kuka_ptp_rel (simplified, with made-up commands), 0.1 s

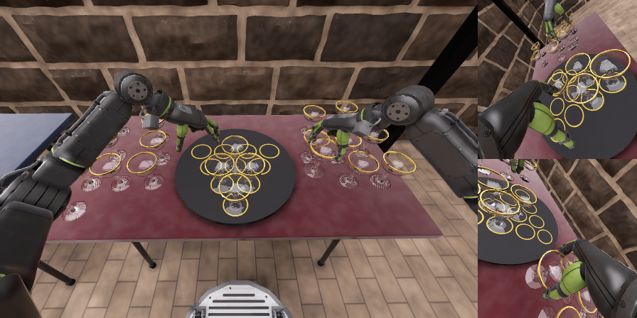R joints 51 57 -36 105 73 -76 1, 504 -266 146, 0 0 -100, 83 56 0, 82, tips 15 -1 125, 23 97 126, 6 95 126, -10 43 56, -22 42 51. L joints 62 37 -45 95 81 -82 -23, 515 124 155, 3 -1 -100, -37 93 -2, 96, tips 15 12 123, 24 -106 124, 6 -106 125, -10 -40 66, -22 -39 59. Torso joints 296. Base. Head 0 48. Camera 101 -1 545, 67 0 -74, 0 -100 0

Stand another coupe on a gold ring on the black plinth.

R: PTP_REL {A1 1.22, A2 -1.70, A3 -0.78, A4 0.01, A5 -1.54, A6 -0.97, A7 2.08}
R: GRIP(67.6)
L: PTP_REL {A1 -1.82, A2 3.67, A3 1.77, A4 1.96, A5 1.31, A6 0.33, A7 -0.40}
